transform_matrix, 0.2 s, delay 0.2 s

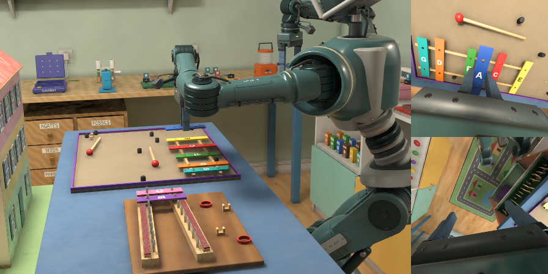R 340 -241 228, 0 0 -100, 0 100 0, 110. L 447 260 108, 1 0 -100, 70 -71 1, 25. Base. Camera -480 1554 505, 53 -80 -26, -84 -55 -2
right matrix: -1.000 0.000 -0.001 0.340 0.000 1.000 0.001 -0.241 0.001 0.001 -1.000 0.228; gripper: 0.110
left matrix: 0.711 0.703 0.012 0.447 0.703 -0.711 0.001 0.260 0.009 0.007 -1.000 0.108; gripper: 0.025
base: 0.000 0.000 0.000

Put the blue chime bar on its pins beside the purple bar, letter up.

right matrix: -1.000 0.000 0.000 0.339 0.000 1.000 0.000 -0.241 0.000 0.000 -1.000 0.228
left matrix: 0.717 0.697 0.010 0.387 0.697 -0.717 0.001 0.369 0.008 0.006 -1.000 0.106; gripper: 0.000
